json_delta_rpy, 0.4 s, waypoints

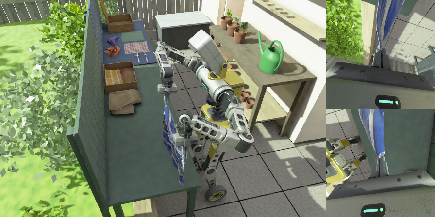R 364 -13 1155, 10 13 -99, 99 -11 8, 1. L 411 414 1155, 12 33 -94, -99 10 -9, 2. Base. Camera 710 1070 2112, -21 -72 -66, -95 31 -3

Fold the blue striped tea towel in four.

{"right": {"position": {"x": 0.2, "y": -0.1, "z": 0.1}, "rotation": {"roll": 0.0, "pitch": 0.0, "yaw": -0.1}, "grip": 0.00}, "left": {"position": {"x": 0.0, "y": -0.1, "z": 0.0}, "rotation": {"roll": 0.0, "pitch": 0.1, "yaw": 0.0}, "grip": 0.00}}
